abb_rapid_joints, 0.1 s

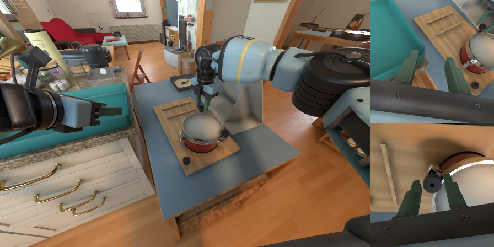R joints 135 15 -109 54 -70 84 93, 665 -146 120, 1 1 -100, -83 -55 -1, 37. L joints 151 59 -103 135 -119 55 65, 517 158 249, 73 -36 -58, -44 -90 0, 43. Torso joints 330. Base. Head -8 44. Camera 220 -11 455, 72 -9 -69, -13 -99 0
T_ROB_R: MoveAbsJ [135.1,14.6,-109.3,54.1,-70.2,83.9,92.9], vmax, fine, tool0;
T_ROB_R: g_MoveTo 36.7;
T_ROB_L: MoveAbsJ [151.0,58.6,-103.4,134.9,-118.9,55.4,64.6], vmax, fine, tool0;
T_ROB_L: g_MoveTo 43.3;
Set_torso [330.3];
Set_base [0.0,0.0,0.0];
Set_head [-7.5,43.8];

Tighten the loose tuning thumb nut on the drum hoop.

T_ROB_R: MoveAbsJ [134.1,14.7,-106.8,54.0,-72.5,85.5,64.9], vmax, fine, tool0;
Set_base [0.0,0.1,0.0];
